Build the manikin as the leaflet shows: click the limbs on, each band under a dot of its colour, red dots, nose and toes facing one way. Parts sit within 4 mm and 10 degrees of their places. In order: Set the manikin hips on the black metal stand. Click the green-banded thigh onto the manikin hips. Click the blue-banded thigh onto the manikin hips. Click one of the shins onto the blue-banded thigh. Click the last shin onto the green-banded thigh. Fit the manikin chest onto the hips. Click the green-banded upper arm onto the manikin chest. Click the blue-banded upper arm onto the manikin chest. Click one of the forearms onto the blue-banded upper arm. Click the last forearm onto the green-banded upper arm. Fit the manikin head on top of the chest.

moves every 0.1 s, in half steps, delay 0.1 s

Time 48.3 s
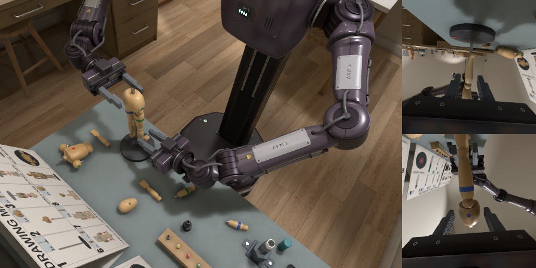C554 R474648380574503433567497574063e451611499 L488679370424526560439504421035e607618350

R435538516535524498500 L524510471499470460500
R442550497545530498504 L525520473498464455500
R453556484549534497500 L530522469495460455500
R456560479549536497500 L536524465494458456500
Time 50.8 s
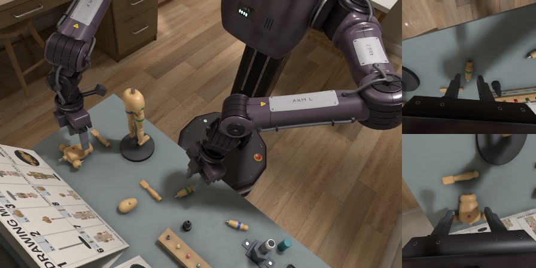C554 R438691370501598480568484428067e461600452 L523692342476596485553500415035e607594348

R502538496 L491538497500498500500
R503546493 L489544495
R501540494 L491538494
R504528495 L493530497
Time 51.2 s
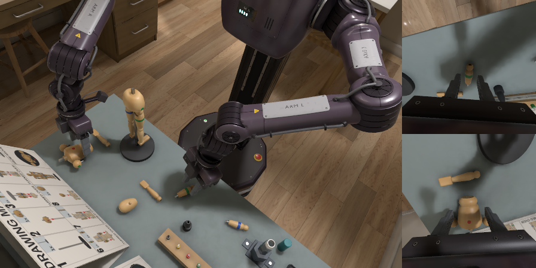C554 R438699368501598480568484428067e463605448 L521700341476596485554500416035e603599349

R504518499499500498460 L497520500500500500466
R504510502499500498460 L500510500
R502502503498500501460
L501498502
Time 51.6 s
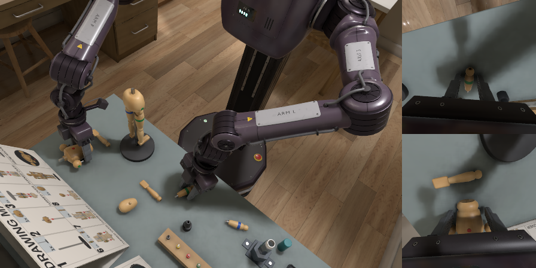C554 R438703367502598479568484428067e464607447 L520704340477596485554500416026e602601349

R502496503500500500460
R502496503500500500490
R502492503500500500490 L501494502
R501472502500500500490 L501474502
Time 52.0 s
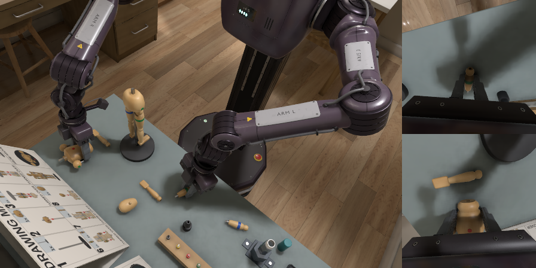C554 R438703367502598479568484429052e464607447 L520704340477596485554500416018e602601349

R501444504500500503500 L502452503502498499500
R494418512492498510500 L501448512516486499500
R486402522484496519500 L499454523529474497500
R487398526474496525500e454468605 L497458527537468496500e485488503
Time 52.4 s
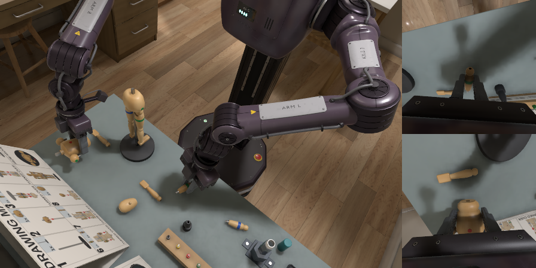C554 R437689368496597475570485430052e457598458 L520695342478597491560506421018e603598349

R491400526467494533500e459490616 L497462527538466495500e488498504
R502394523461494539500e472496617 L495462528541464496500e491506501
R520386518455496541500e483490609 L495460528542462497500
R540384511455496541500 L494454526542462497500
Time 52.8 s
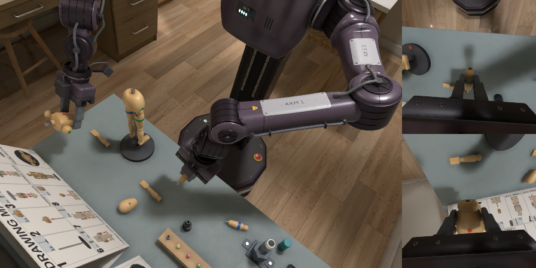C554 R435666374473582450576486437052e450595486 L518687348480597515580525445018e603597349

R556386507454496539500 L494448526543460499500
R571394504456500538500 L490442524543460499500
R582400502460502537500 L487438524543462499500
R588410497464504535500 L485436520544462501500
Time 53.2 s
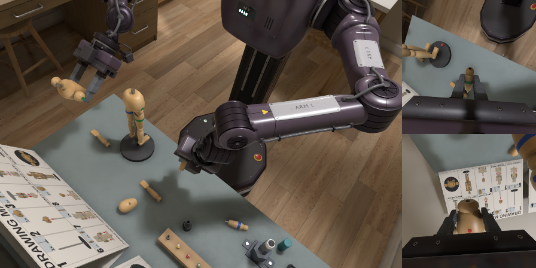C554 R448641376453549427580489441052e451595498 L516674354473588539591536482018e606599348

R593420494465506534500 L483436517546462502500
R594434495470510533500e499482428 L481436515547464501500
R588448497475514530500e504482404 L479434515547466501500
R575472499481514528500e509486394 L476436514547466501500
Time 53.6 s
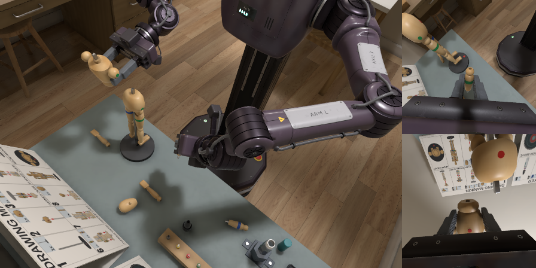C554 R467624376440516422578495438052e450593485 L511660357458570557591536522018e611604348

R559498500487512524500 L474440511547466501500
R537512501491508516500 L472444512547468501500
R516524501 L472448512547468501500
R502520503498502501500 L472454512542472500500
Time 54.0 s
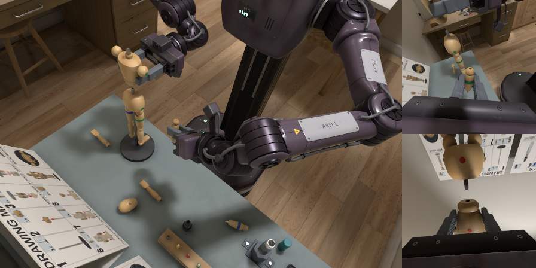C554 R478625375433500426574500433052e453591470 L505647359441547566580522556018e615613349

L474462511537476501500
L476470512531478503500
L478476510526480502500
L479482515517488500500
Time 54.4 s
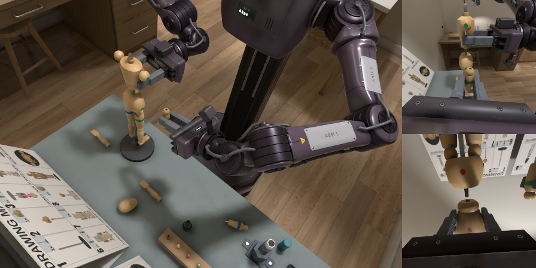C554 R478627376432500427573500432052e454591469 L499639361429529564568505573018e619623351

L479492519507496500500
L484496516503498500500
hold
hold
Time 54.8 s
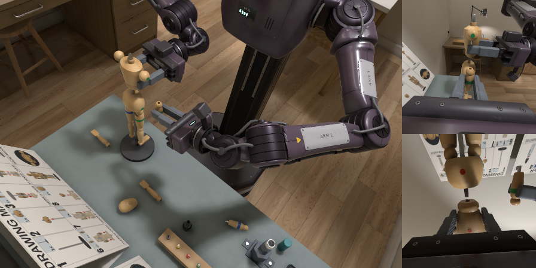C554 R478627376432500427573500432052e454591469 L495638364426525563565500576018e617625352

hold
R503498500
R501500502500498503500
R500504500500496503500
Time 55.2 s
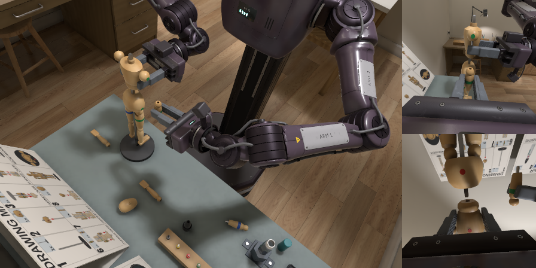C554 R478627375432500427573500432052e454590468 L495638364426524563565500576018e617625352

R500504500
R501506502
R502510503
R502510503
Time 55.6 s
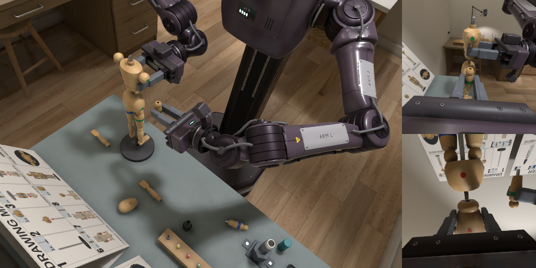C554 R478628375433499425575500433052e455589467 L495638364426525563565500576018e617625352

R501508502
R500508503
R501508504
R502510503
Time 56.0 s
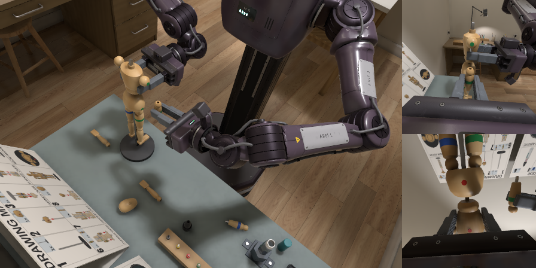C554 R478631375433499425575500433052e455588466 L495638364426525563565500576018e617625352

R501510502
R501510502
hold
hold
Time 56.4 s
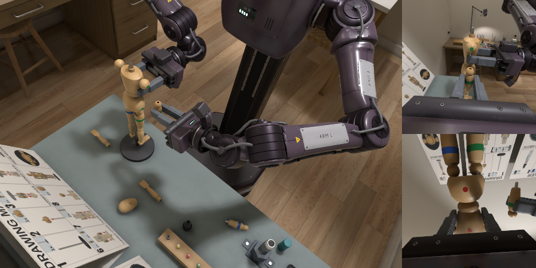C554 R478633375433499426574501433052e456588464 L495638364426525563565500576018e617625352

hold
R501502502500500500512
hold
hold
hold
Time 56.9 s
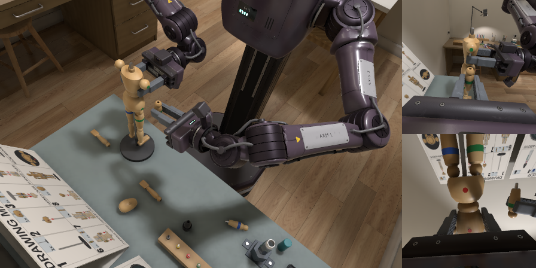C554 R478633375433499426574501433061e456588464 L495638364426525563565500576018e617625352

hold
hold
R507496510
R520498525
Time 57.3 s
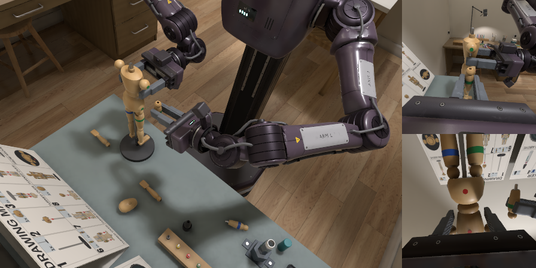C554 R478633376433499425575501433064e456588464 L495638364426525563565500576018e617625352

R535492539501500502460
R548474545501504504460
R553454531503502508460
R547432487506490508500e496506505
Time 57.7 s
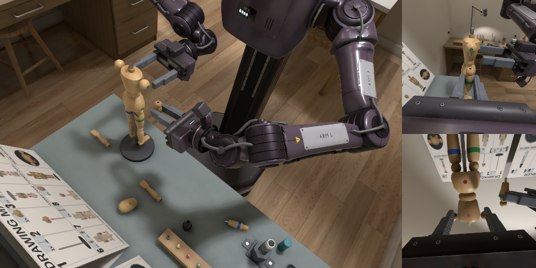C554 R488628384432498426574504432064e454596466 L495638364426525563565500576018e617625352

R537422445508474504500e495478518
R528426425512456499460e491460543
R519438426515446494460e491434565
R510452442515446490500e498420582
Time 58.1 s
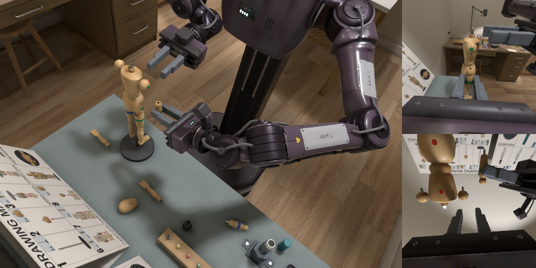C554 R494613369456506410590509457024e452589474 L495638363426524563565500576018e617625352

R504462456514446488500e500442590
R496466473514444488500
R483478493515446490500 L498498504
R470500516513456491500 L484500516
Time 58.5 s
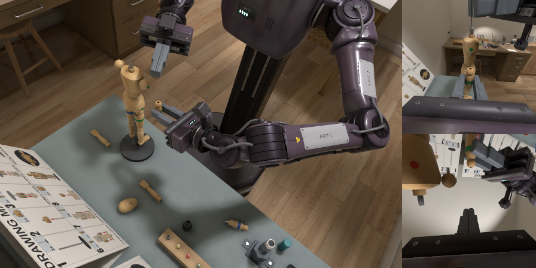C554 R493607362496518402600504496000e452583494 L495638364426525563565500576018e617625352

R467522533510466493500 L472500527
R478540528505480497500 L469500529
R491546511 L472498527500502500500
R501542502 L479498519
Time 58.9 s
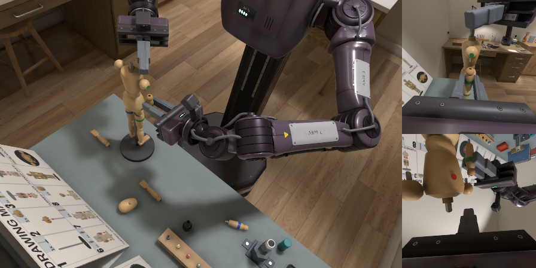C554 R487614367512522403599500512000e452590505 L488638370427525564566500575018e611627353

R504530499 L489500512
R504516499 L497498509
L501498504
R502498503
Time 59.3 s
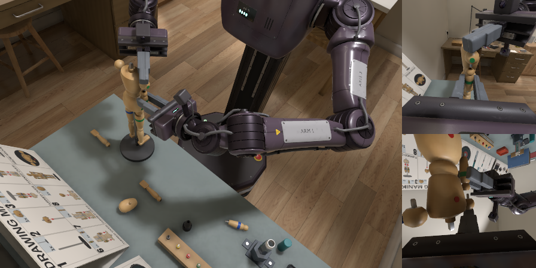C554 R488619366512522403599500512000e452591504 L486638371427525564566500575018e610627353

hold
L503498500
L506496498
R502500499 L508492497
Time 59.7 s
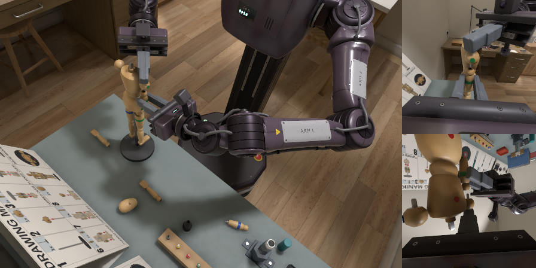C554 R488619367512522403599500512000e452591504 L486638371427525564566500575018e610627353

L506490501498500501500
R503502500 L504490502
R504502502 L503488500
L501488502
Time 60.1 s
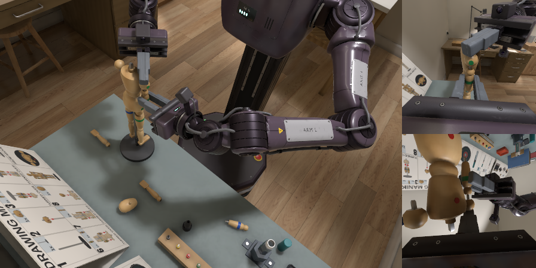C554 R488619366512522403599500512000e452591504 L487636371427525564566501575018e610626352

R503502500 L502488503
R501506502 L502486503
R501508502e500494490 L501486502499500498500
R502512503 L501484502500500500500
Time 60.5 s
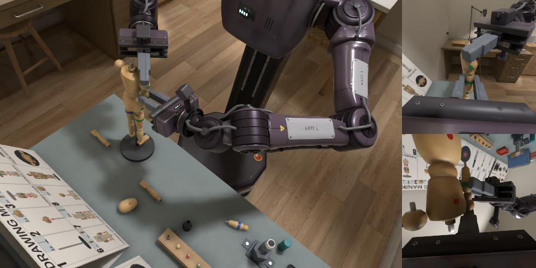C554 R488619366512521403599500512000e452591504 L487634371427526563566500575018e610625352

R502516503 L501482502
R502520503504500499500 L501482502
L501482502
hold
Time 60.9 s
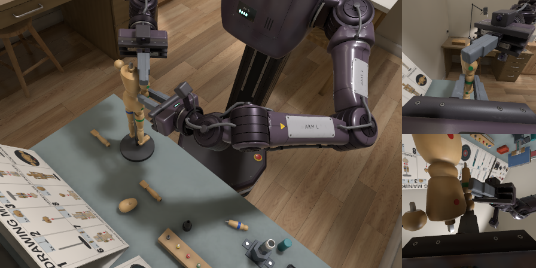C554 R488619366512520403599500512000e452591504 L486634371427527563566500576018e609625352

hold
hold
hold
hold
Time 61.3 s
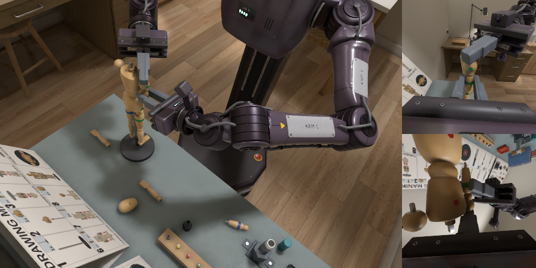C554 R487619366512520403599500512000e452591504 L486633371427527563566500575017e609625352

hold
R502516503 L503492500
R503510505 L503496500
R504502502 L503500500
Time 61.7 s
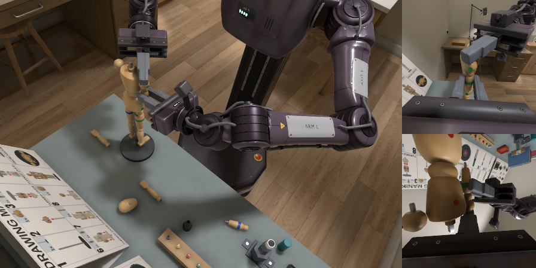C554 R487619366512521403599500512000e452591504 L486633371427526563566500575018e609625352

R504498502 L503504500501500502516
R504498502 L504506499
hold
hold
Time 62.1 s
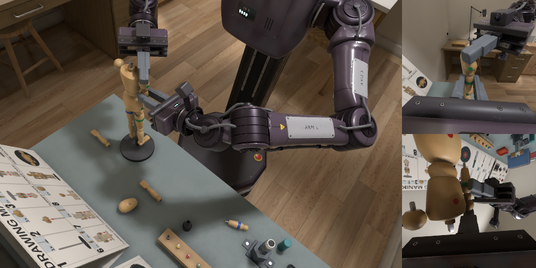C554 R488619366512523403599500512000e452590504 L486633371427525564566501575018e610625352

hold
hold
R501494502 L504500499
R502480503500504497500 L516496489
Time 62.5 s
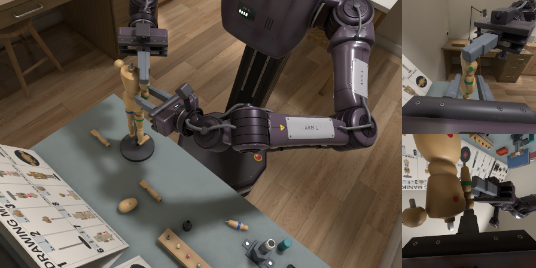C554 R488618366512523403599500512000e452590504 L486634371427525564566501575034e610625352

R506468505504510492500 L532490475e521484495
R510476510513518484500 L544486462
R510494515520528476500 L549488451
R509502520524536471500 L539500444
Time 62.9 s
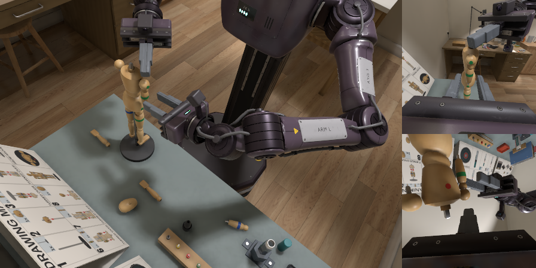C554 R489614369502531405599487498000e452585502 L495631363427525563566501575034e616622351

R507504524527538469500 L523510442
R508506529530538469500 L516512450
R510506532532538468500e517434444 L516506460
R514506534530536469500e522438448 L517502471
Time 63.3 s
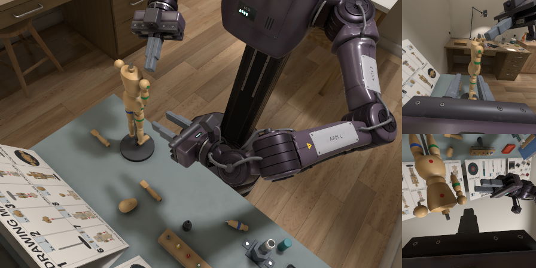C554 R490616374486552416588468466000e455573493 L499634351427525564566500575034e616618350

R516508537528534471500e523450452 L515498480
R521510537527530472500e519462460 L509498492
R522512536523526474500e517470469
R525512536520522479500 L500500503
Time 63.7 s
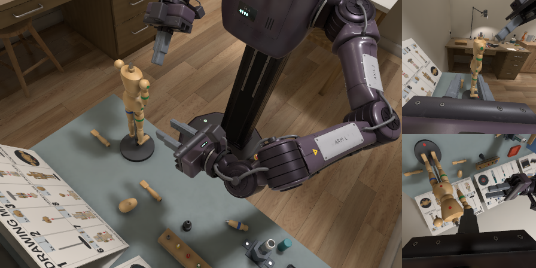C554 R494618382481570431570460440000e459564485 L501634347427525564566501575034e616616349

R526508538515516483500
R524504534509510489500
R519498528
R513498515
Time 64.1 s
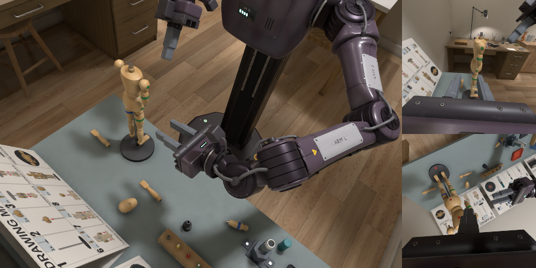C554 R499619389482577438561459432000e461562484 L501634347427525564566501575034e616616349

R505500507
hold
hold
hold
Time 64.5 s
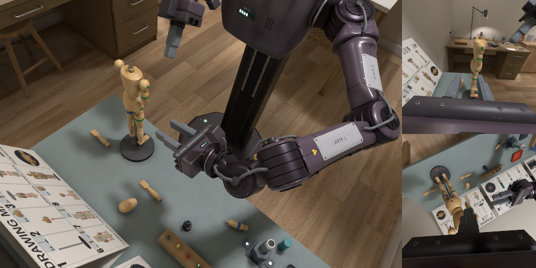C554 R500619389482577438561459432000e461562484 L501634347427525564566500575034e616616349

hold
L501498504
R501498504 L499498506
hold
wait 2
